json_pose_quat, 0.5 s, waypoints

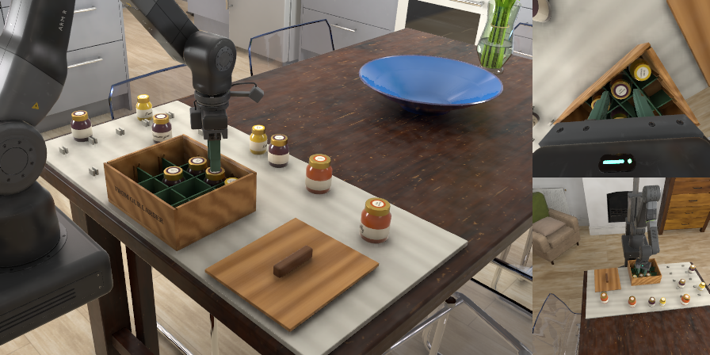R 471 -24 116, 0 0 -100, -54 -84 0, 43. Base. Camera -188 -888 697, 59 63 -50, 74 -67 2
{"arm": {"position": [0.471, -0.024, 0.116], "rotation": [0.002, 0.959, -0.282, -0.001], "gripper": 0.043}, "base": [0.000, 0.000, 0.000]}

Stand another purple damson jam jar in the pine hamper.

{"arm": {"position": [0.541, -0.012, 0.164], "rotation": [0.001, 0.958, -0.286, 0.001], "gripper": 0.055}}
